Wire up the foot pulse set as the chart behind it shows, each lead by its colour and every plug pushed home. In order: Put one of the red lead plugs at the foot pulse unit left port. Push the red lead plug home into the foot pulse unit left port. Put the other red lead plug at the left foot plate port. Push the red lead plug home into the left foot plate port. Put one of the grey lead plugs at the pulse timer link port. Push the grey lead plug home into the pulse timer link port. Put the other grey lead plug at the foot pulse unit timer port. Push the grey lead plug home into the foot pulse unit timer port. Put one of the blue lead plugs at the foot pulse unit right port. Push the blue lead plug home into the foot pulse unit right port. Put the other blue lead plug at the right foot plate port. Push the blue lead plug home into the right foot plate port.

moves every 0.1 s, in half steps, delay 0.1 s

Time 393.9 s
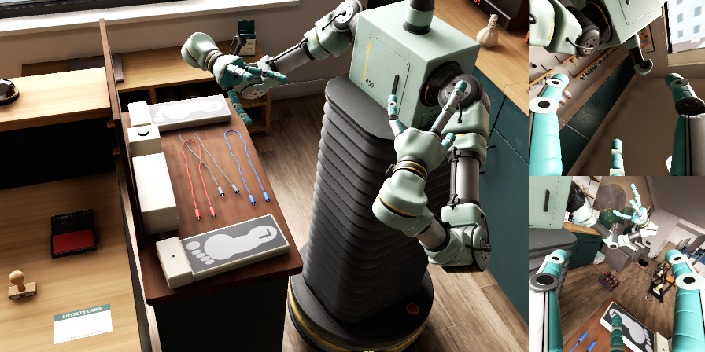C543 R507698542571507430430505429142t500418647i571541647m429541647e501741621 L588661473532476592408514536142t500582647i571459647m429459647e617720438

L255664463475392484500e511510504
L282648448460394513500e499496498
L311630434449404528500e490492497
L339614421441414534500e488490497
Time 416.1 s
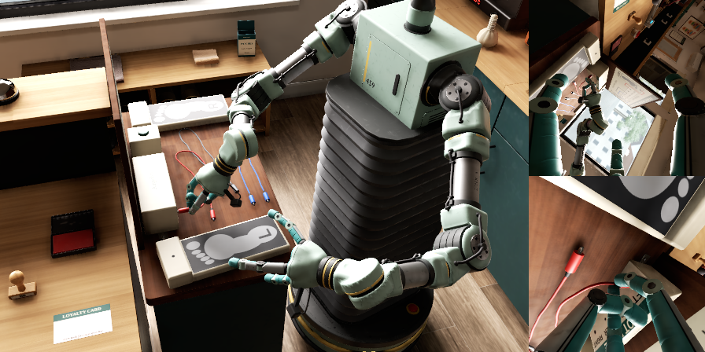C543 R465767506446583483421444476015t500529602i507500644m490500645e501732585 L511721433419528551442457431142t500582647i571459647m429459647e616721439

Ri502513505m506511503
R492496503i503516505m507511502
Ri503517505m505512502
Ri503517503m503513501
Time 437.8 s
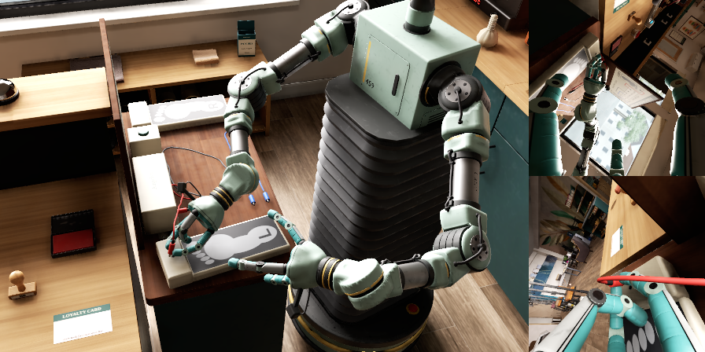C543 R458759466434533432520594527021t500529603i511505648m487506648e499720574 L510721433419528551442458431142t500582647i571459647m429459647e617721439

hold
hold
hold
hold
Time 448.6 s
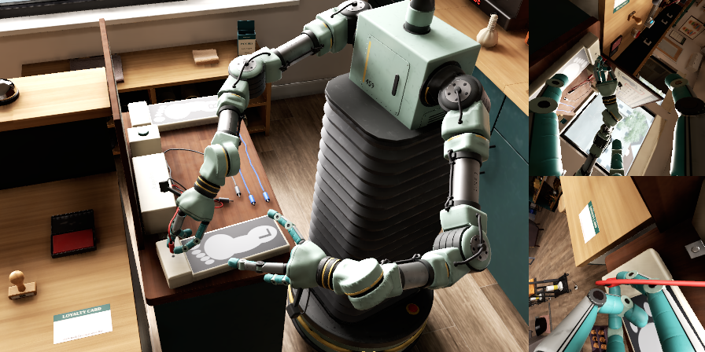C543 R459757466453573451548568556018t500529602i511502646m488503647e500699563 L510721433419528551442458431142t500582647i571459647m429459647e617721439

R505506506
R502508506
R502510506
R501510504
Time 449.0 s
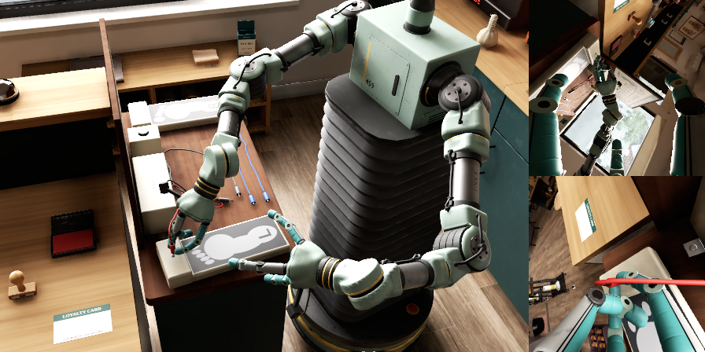C543 R459759466454575452549566557018t500529602i511502646m488503647e500700562 L510721433419528551442458431142t500582647i571459647m429459647e617721439

R504510505
R504508505
R502508506e507502490
R501506504
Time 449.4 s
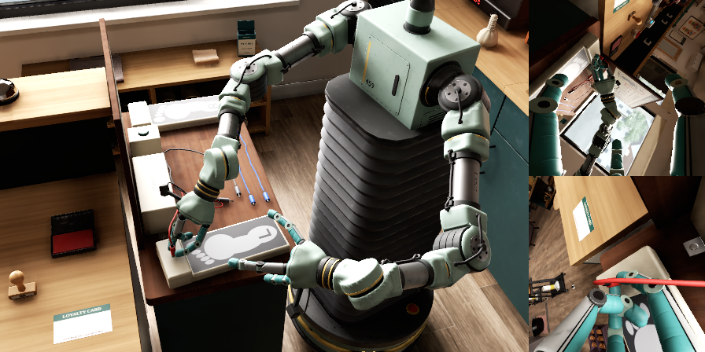C543 R459761466454575452549566557018t500529602i511501646m489503647e501701562 L510721433419528551442458431142t500582647i571459647m429459647e617721439

R502506503
Rt500499498
R504502502t500499499
hold
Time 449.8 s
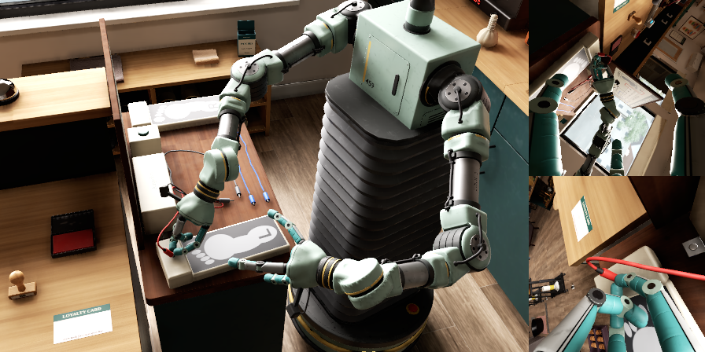C543 R459762466454575453549566557011t500528601i507501644m495503644e501701562 L510721433419528551442457431142t500582647i571459647m429459647e617721439

Rt500500501
Rt500500501
R502496503
Rt500500498
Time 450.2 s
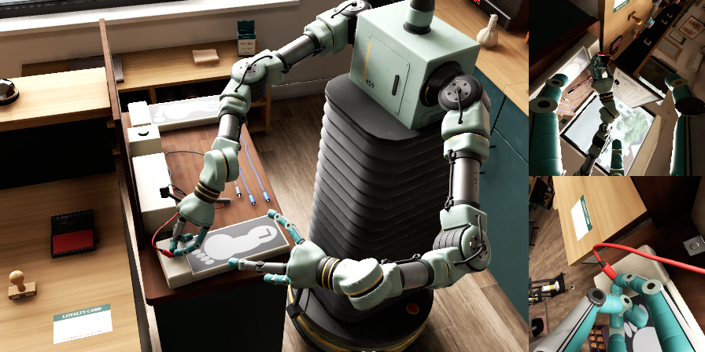C543 R459762466454575452549566557011t500528602i506501644m495503644e501701562 L510721433419528551442458431142t500582647i571459647m429459647e617721439

hold
hold
hold
R507482512499504498500
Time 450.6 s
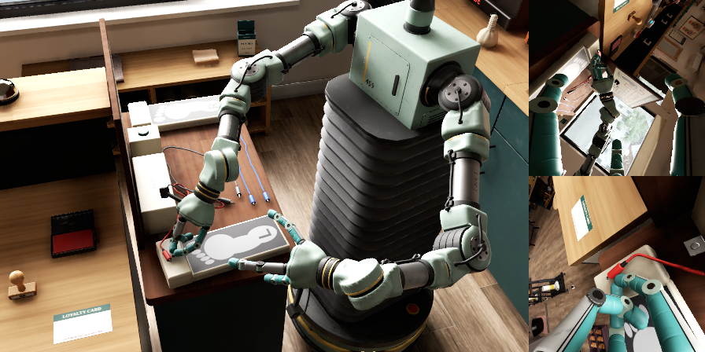C543 R459762466454575452549566557011t500528600i506501644m495503644e501701562 L510721433419528551442458431142t500582647i571459647m429459647e617721439

R510468517498508494500t500500501
R512458523492520483500
R512456526490532473500t500500502
R510460527487544462500t500500502
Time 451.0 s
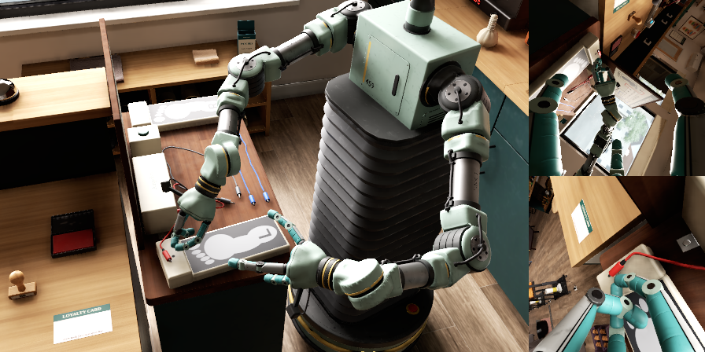C543 R460758468455576454555565553011t500528601i506501644m495503644e499699564 L510721433419528551442458431142t500582647i571459647m429459647e617721439

R507464527486550458500t500500501
R507470527484554455500t500500498
R506472525484554455500
R504476525484554455500
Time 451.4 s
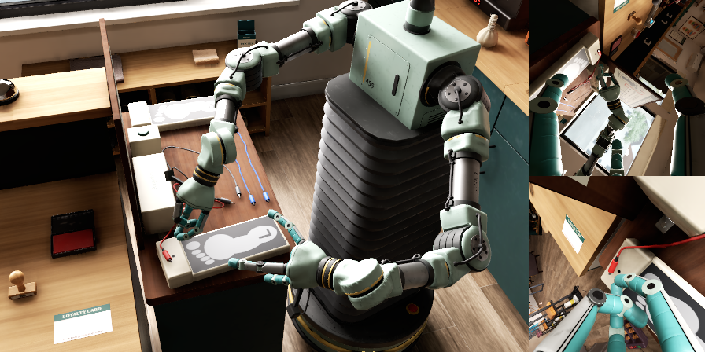C543 R461753472461582459579553530011t500528601i506501644m495503644e498695565 L510721433419528551442458431142t500582647i571459647m429459647e617721439

R504478525483554453500
R501482524483556453500
R501484524483556453500t500500501
R500486523484554455500
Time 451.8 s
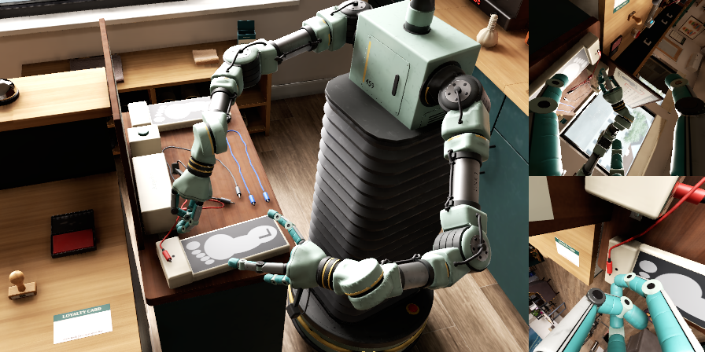C543 R462751475470587461595532500011t500528600i506501644m495503644e496694567 L510721433419528551442458431142t500582647i571459647m429459647e617721439

R500486523484554455500t500500502
R500488523484554455500t500500502e496498505
R500490523483554453500t500500501e494496512
R498490524483554453500t500500498
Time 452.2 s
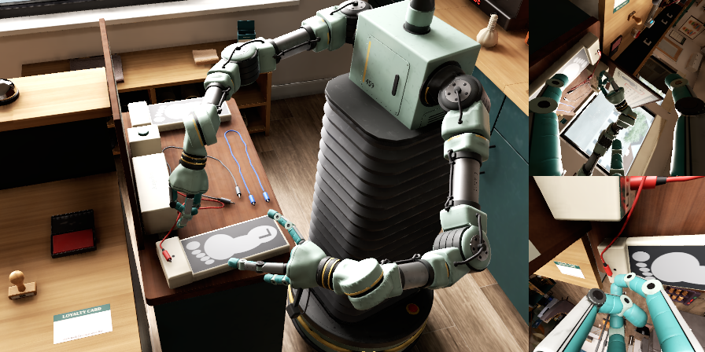C543 R462749478480590460595507470011t500528602i506501644m495503644e495693569 L510721433419528551442458431142t500582647i571459647m429459647e617721439

R498490524483554453500
R500492523483554453500
R497492522483556453500
R498494521483554453500
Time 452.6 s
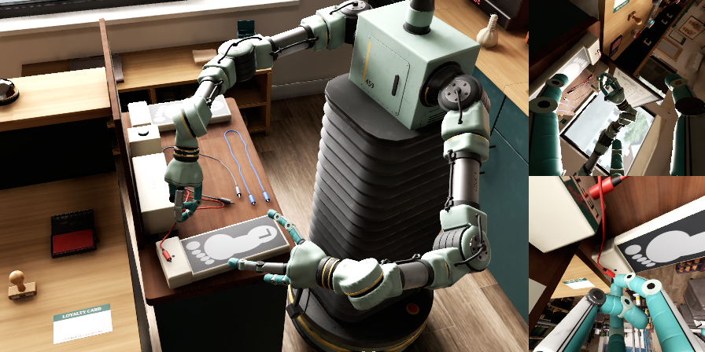C543 R461748481491589456581481444011t500528600i506501644m495503644e493693573 L510721433419528551441458431142t500582647i571459647m429459647e617721439

R497494522484554455500
R498496521484554455500t500500501
R498496521484554455500t500500502
R498498521485552456500t500500502
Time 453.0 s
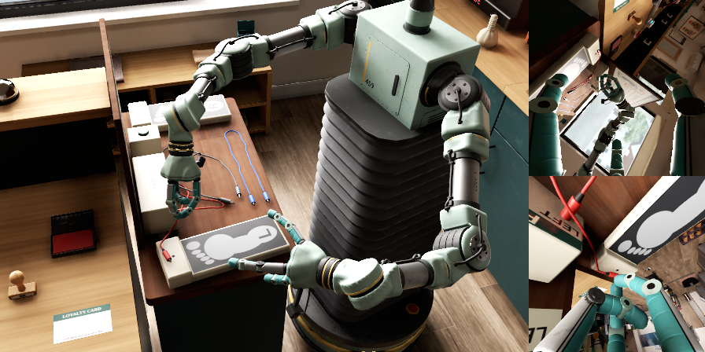C543 R461748483499586450553458427011t500528600i506501644m495503644e491695578 L510721433419528551442458431142t500582647i571459647m429459647e617721439

R499498518486546461500
R499498516488538467500t500500498
R498496514489528476500
R500496510494518485500
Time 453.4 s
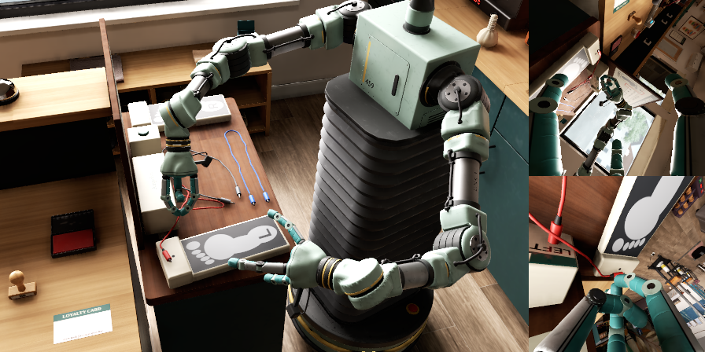C543 R460748485503582443524444421011t500528601i506501644m495503644e489697583 L510721433419528551442458431142t500582647i571459647m429459647e617721439

hold
hold
Rt500500501
hold
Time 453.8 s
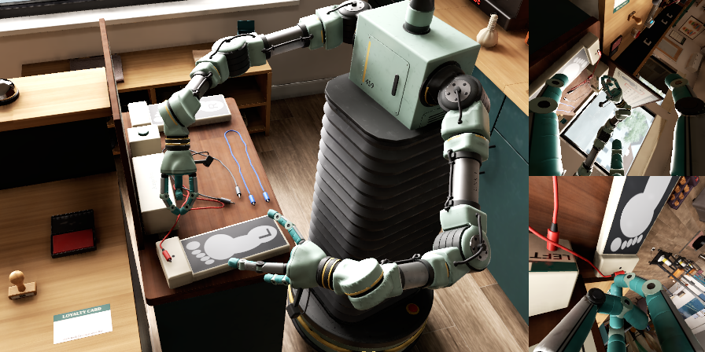C543 R460748486504581441517442421011t500528601i506501644m495503644e488698585 L510721433419528551442458431142t500582647i571459647m429459647e617721439

Rt500500502
Rt500500502i508507502m491506502
Rt500500501i506506501m492505501
Rt500500498i507506501m492505501
Ri509506501m491505501
hold
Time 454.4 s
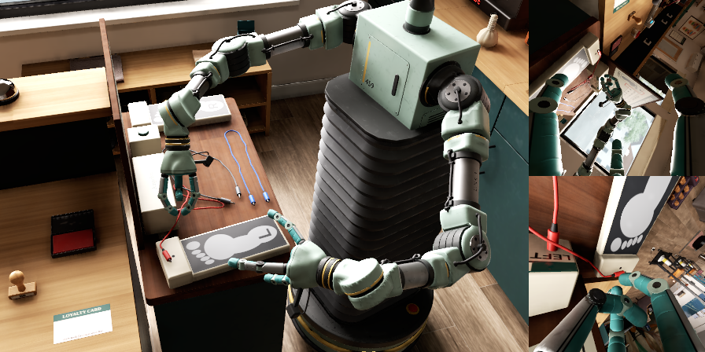C543 R460748486504581441517442421021t500528602i512506645m488507645e488698585 L510721433419528551442458431142t500582647i571459647m429459647e617721439

Ri506504501m495503501
hold
Rt500500501
hold
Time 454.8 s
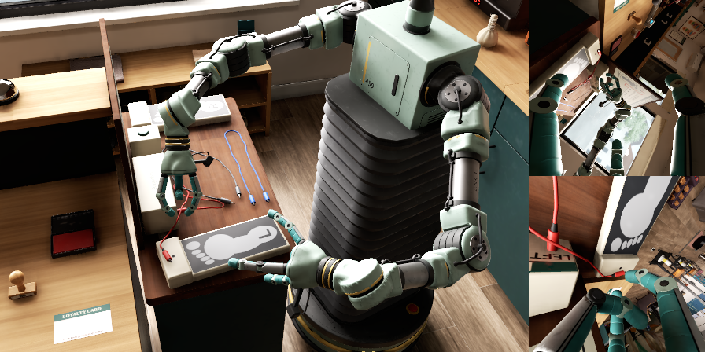C543 R460748486504581441517442421033t500528601i520511646m481511646e488698585 L510721433419528551442458431142t500582647i571459647m429459647e617721439

Rt500500501
Rt500500502
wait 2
B503503500
B512512500
B522523500
B528529500
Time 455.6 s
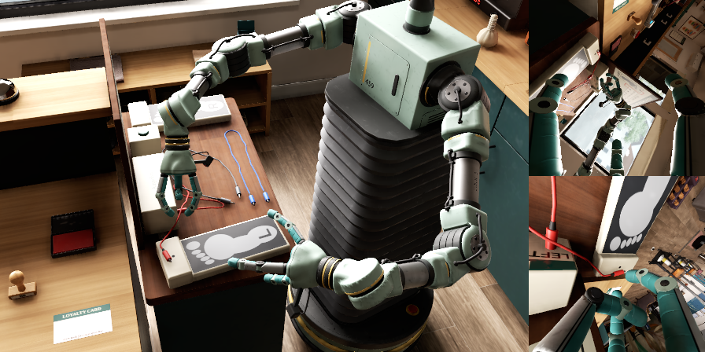C543 R460747485504581441517441421033t500528603i520512646m481511646e487698582 L510720432419528551442457431142t500582647i571459647m429459647e616721436

B526527500
B518519500
hold
R507484527
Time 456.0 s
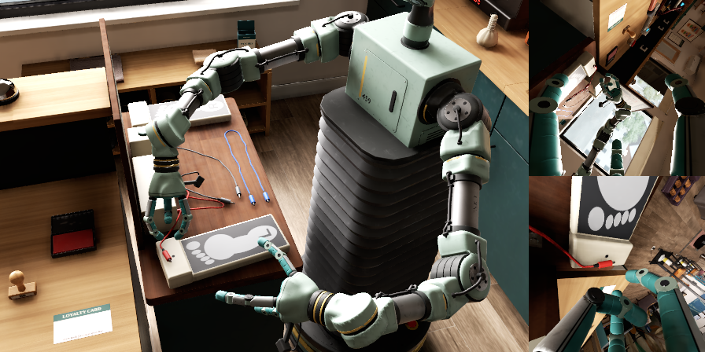C543 R456750466504582442517442420033t500528603i520512646m481511646e484698568 L506723413419528552441459430142t500582647i571459647m429459647e612721422

hold
hold
hold
hold
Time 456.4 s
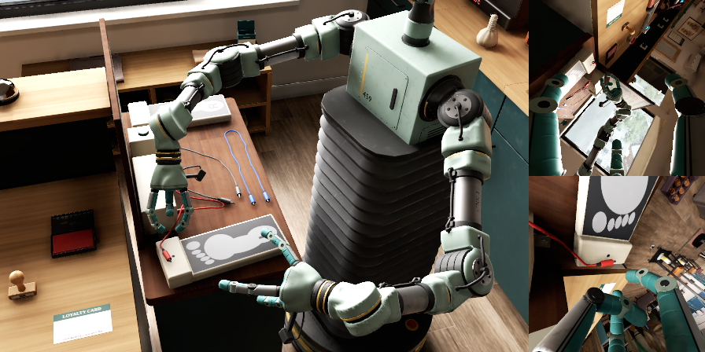C543 R457747472503580441517441421033t500528603i520512646m481511646e484698570 L507719419419528551441457431142t500582647i571459647m429459647e613721422

hold
hold
hold
hold
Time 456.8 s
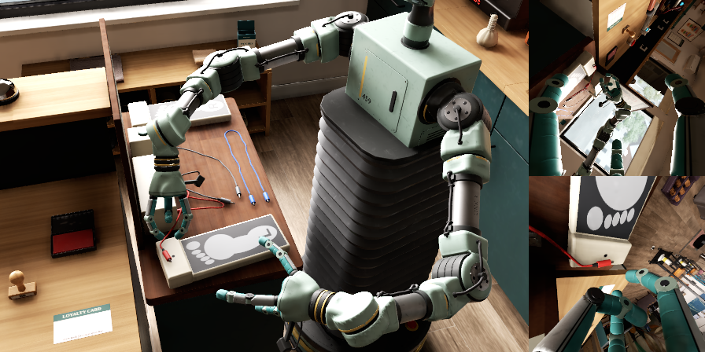C543 R456748468504581442517442420033t500528603i520512646m481511646e484698568 L506721415419528552441458431142t500582647i571459647m429459647e613721422

hold
hold
hold
R498506501500504497500
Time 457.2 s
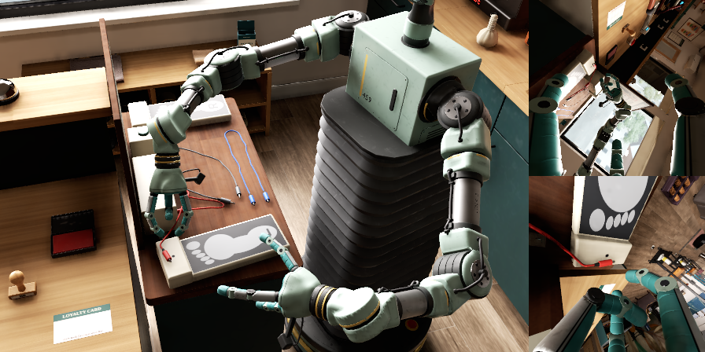C543 R456748469504581441517442421033t500528603i520512646m481511646e484698568 L506721416419528551441457431142t500582647i571459647m429459647e613721422

R494518502499506496500
R488536501501508494500
R486554498501508494500
R486564495
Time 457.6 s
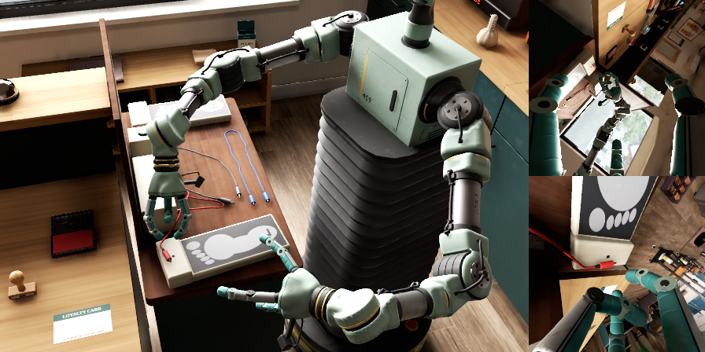C543 R455750469504581441514441420033t500528603i520512646m481511646e485699567 L506721416419528551441457431142t500582647i571459647m429459647e613721422

R490568497
R494558499
R500544503
R501524504498500501500
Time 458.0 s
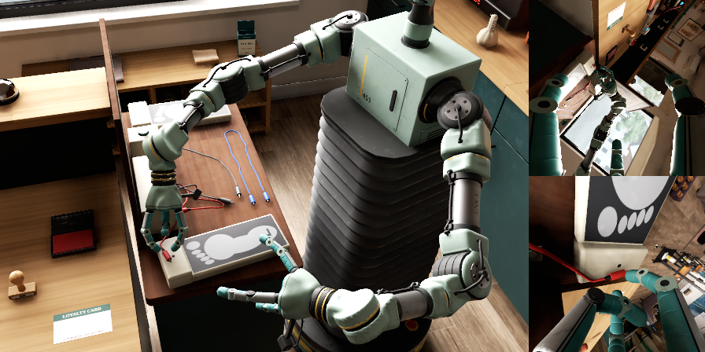C543 R453761468504581442511442419033t500528603i520512646m481511646e488705563 L506721416419528551441458431142t500582647i571459647m429459647e613721422

hold
hold
R502498503
hold
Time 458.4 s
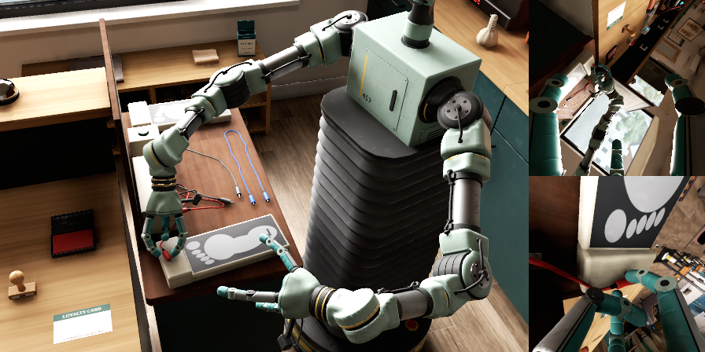C543 R453764468504581441511441420033t500528603i520512646m481511646e489707562 L506721416419528551441457431142t500582647i571459647m429459647e613721422

hold
Ri493496501m507496501
Ri486492493m514492493
Ri486492493m514492493
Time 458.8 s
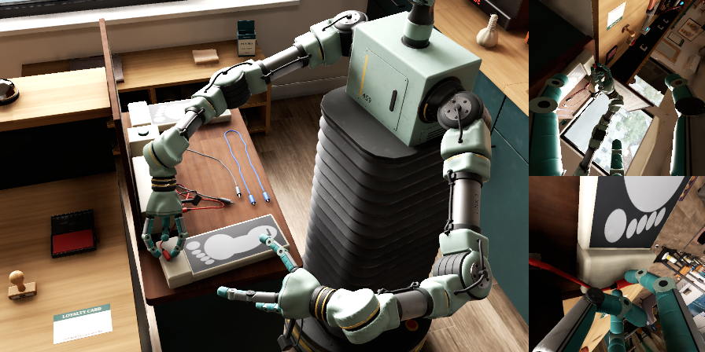C543 R453765468504581441511441420029t500528603i517510647m484510647e489707562 L506721416419528551441458431142t500582647i571459647m429459647e613721422

Ri486492492m514492492
Ri486493491m514494491
Ri486494491m515496491
Rm514498492
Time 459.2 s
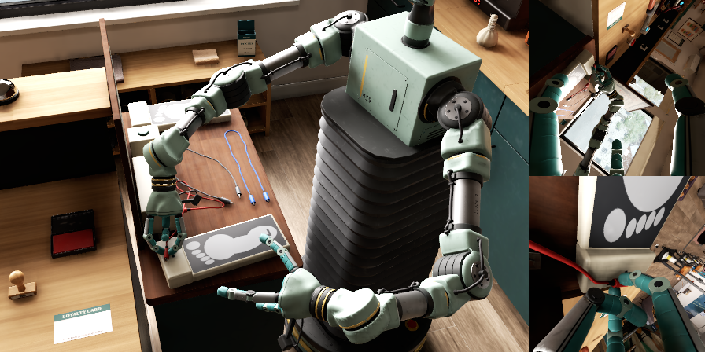C543 R453764467504581441511441420018t500528603i512504643m490501642e489707562 L507721416419528551441458431142t500582647i571459647m429459647e613721422

Ri486496492m514500493
hold
Rt500500497
hold
hold
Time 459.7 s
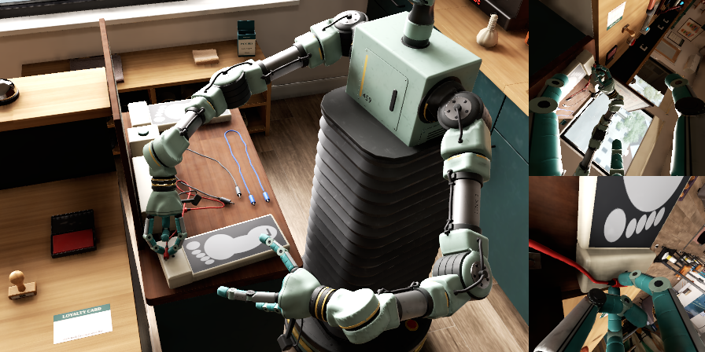C543 R453764467504581441511441420018t500528601i512504643m490501641e489707562 L506721416419528551441458431142t500582647i571459647m429459647e613721422

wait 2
R506480505502498503500
R509464506504492509500
R516450505510482520500
R525446506515470534500
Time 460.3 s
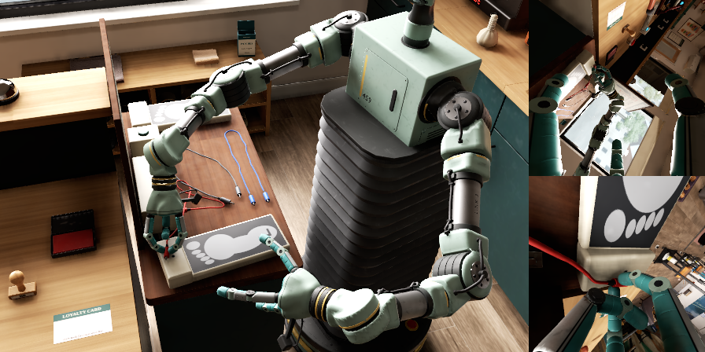C543 R453763468503582442513442419018t500528600i512504643m490501641e488706562 L506721416419528551441458431142t500582647i571459647m429459647e613721422

R532448506522462543500
R534454505524456549500e496446491
R532460503527452553500
R531466505528450554500
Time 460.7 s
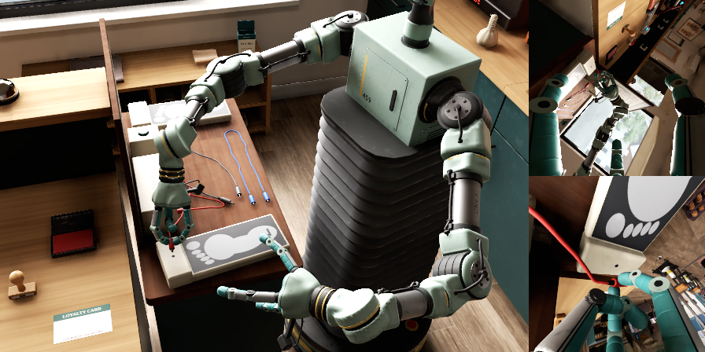C543 R457755468496587450538455419018t500528600i512504643m490501641e486699563 L506721416419528551441457431142t500582647i571459647m429459647e613721422

R528472504528450554500
R526476505528450554500
R522480503528450554500
R520482503527450557500
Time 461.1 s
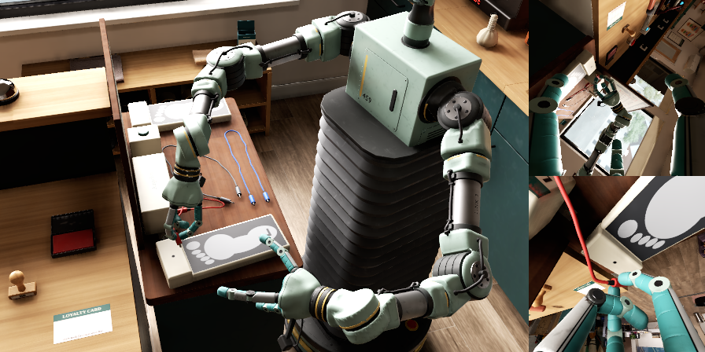C543 R461751469482590461568482429018t500528600i512504643m490501641e486692562 L506721416419528551441458431142t500582647i571459647m429459647e613721422

R518484501527450557500
R516488501526452555500
R512490499528452554500
R509494498528452554500
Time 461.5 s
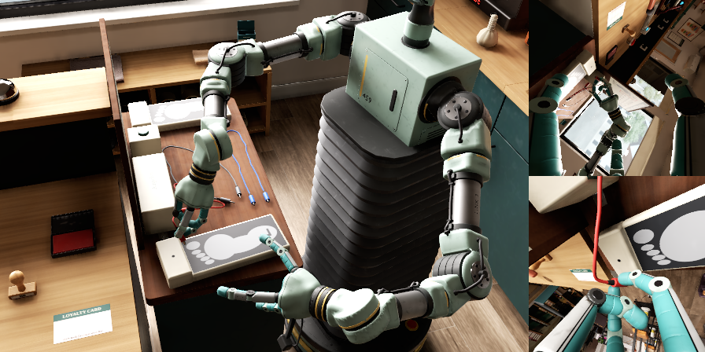C543 R463749469464587466585515449018t500528600i512504643m490501641e487688559 L506721416419528551441458431142t500582647i571459647m429459647e613721422

R506496498529450556500
R503498498527450557500
R499502498526450555500
R496504498526452555500
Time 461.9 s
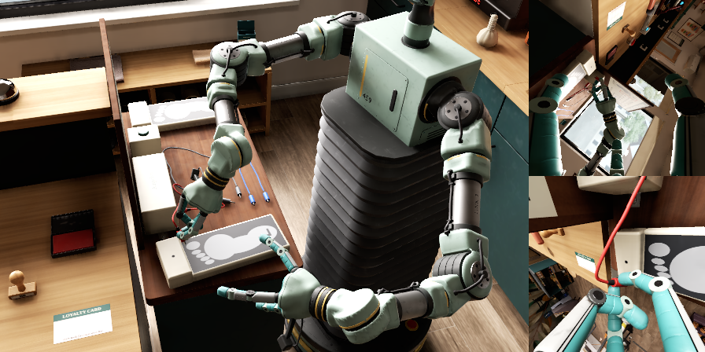C543 R463749468448579468585547477018t500528600i512504643m490501641e488687556 L506721416419528551441458431142t500582647i571459647m429459647e613721422

R493508498526452555500e506506491
R492512496528452554500e508506487
R489518496525454551500
R486520495525458546500
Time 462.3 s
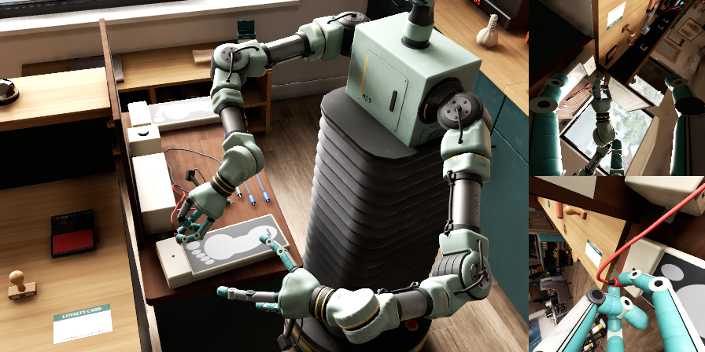C543 R462750467435567463570571506018t500528600i512504643m490501641e489687555 L506721416419528551441458431142t500582647i571459647m429459647e613722422

R488530497516468535500
R489534498511478524500
R493526500
hold
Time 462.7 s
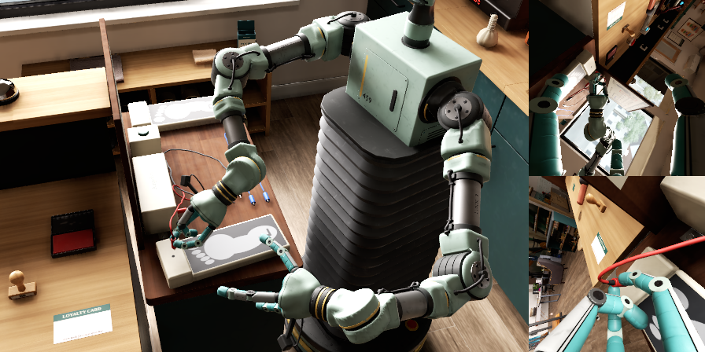C543 R460754466430557456550582527018t500528600i512504643m490501641e490690554 L506721416419528551442457431142t500582647i571459647m429459647e613721422

hold
hold
hold
hold
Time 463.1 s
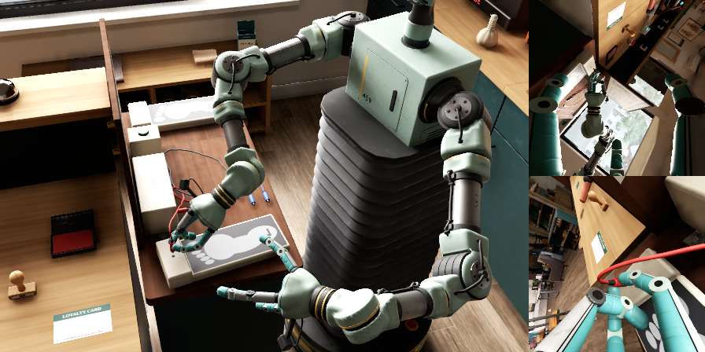C543 R459756465430555455547583528018t500528600i512504643m490501641e490692554 L506721416419528551441458431142t500582647i571459647m429459647e613721422

hold
hold
hold
hold
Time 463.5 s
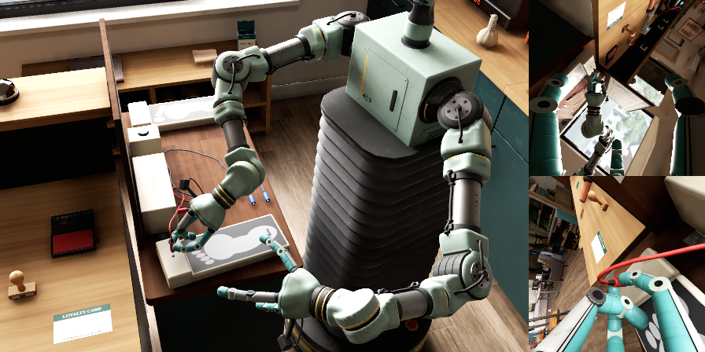C543 R459756465430555455547583528018t500528600i512504643m490501641e490692554 L506721416419528551441458431142t500582647i571459647m429459647e613721422

hold
hold
hold
hold
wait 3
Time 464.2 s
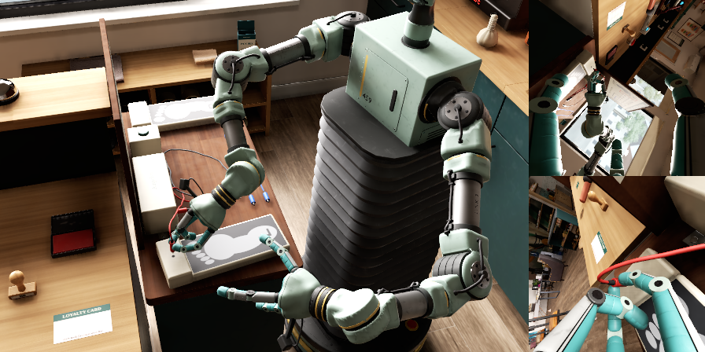C543 R459756465430555455547583528018t500528600i512504643m490501641e490692554 L506721416419528551441458431142t500582647i571459647m429459647e613721422

hold
hold
hold
hold
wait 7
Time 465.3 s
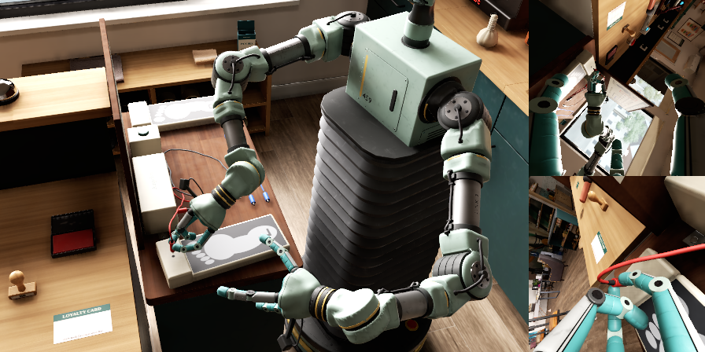C543 R459756465430555455547583528018t500528600i512504643m490501641e490692554 L506721416419528551441458431142t500582647i571459647m429459647e613721422

hold
hold
hold
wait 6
R500500500509500498500
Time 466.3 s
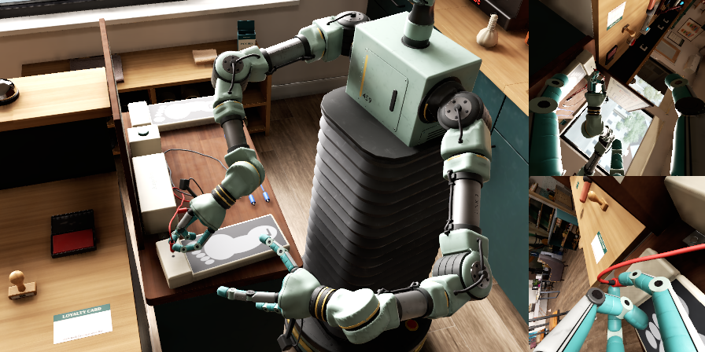C543 R459756465430555455547583528018t500528600i512504643m490501641e490692554 L506721416419528551441458431142t500582647i571459647m429459647e613721422

R500502497515500496500
R500504497
R502508499
R500510503
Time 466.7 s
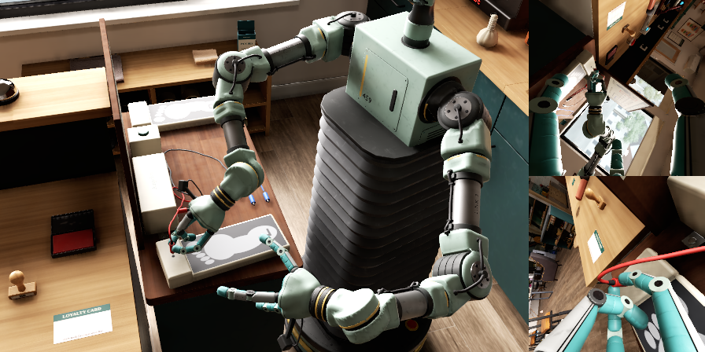C543 R459757465430559459549581533018t500528600i512504643m490501641e491691552 L506721416419528551441458431142t500582647i571459647m429459647e613721422

R501510504502500499500
R501512504
R502512503
R502514503
